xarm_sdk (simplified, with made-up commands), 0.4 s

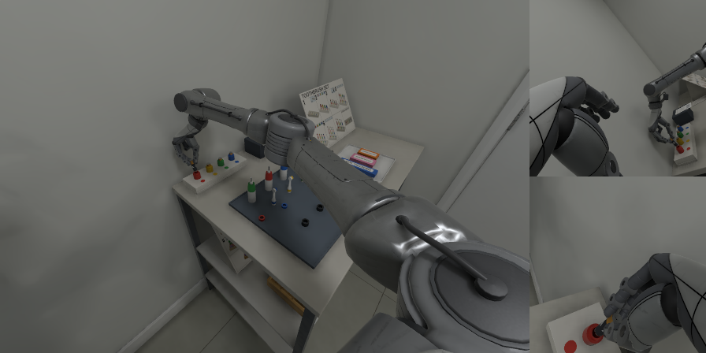R 842 -170 114, -8 -8 -99, 59 80 -11, 5, tips 17 39 134, 26 60 135, 7 60 135, -11 47 60. L 561 226 369, 42 -51 -75, -44 61 -66, 104, tips 9 10 133, 25 -112 135, 6 -113 135, -11 -113 131. Base. Head -32 37. Camera 131 -45 549, 67 -42 -61, -53 -85 0
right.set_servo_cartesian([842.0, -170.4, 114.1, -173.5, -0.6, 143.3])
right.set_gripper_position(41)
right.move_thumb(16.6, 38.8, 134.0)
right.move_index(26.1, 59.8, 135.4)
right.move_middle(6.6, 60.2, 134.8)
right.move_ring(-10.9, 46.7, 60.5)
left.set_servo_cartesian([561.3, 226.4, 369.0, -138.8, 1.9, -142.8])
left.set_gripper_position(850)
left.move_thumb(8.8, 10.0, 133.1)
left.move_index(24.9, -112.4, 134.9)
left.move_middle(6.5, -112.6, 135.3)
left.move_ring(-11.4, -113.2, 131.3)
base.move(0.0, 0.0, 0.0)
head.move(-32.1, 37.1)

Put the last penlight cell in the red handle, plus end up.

right.set_servo_cartesian([840.4, -172.1, 114.0, -173.5, -0.6, 143.3])
right.set_gripper_position(0)
right.move_thumb(15.6, 48.8, 131.0)
right.move_index(24.3, 53.1, 132.9)
right.move_middle(6.4, 56.9, 133.3)
right.move_ring(-10.9, 46.1, 60.6)
left.set_servo_cartesian([561.2, 226.3, 369.1, -138.8, 1.9, -142.8])
left.move_thumb(8.8, 9.9, 133.1)
left.move_index(24.9, -112.5, 134.8)
head.move(-32.0, 37.1)
